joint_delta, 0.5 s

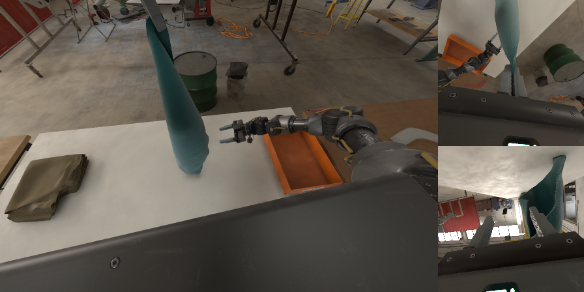R joints 59 38 -103 75 0 31 52, 570 -126 145, 20 91 -37, -98 19 -5, 70. L joints 143 7 -108 83 -70 45 105, 519 31 657, 19 -18 -96, 91 39 11, 3. Torso joints 917. Base. Head -12 58. Camera 118 -15 778, 52 -11 -85, -21 -98 0

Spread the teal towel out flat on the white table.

R462535520598533387504494 L501500501501499500502498 B500500500 E501500
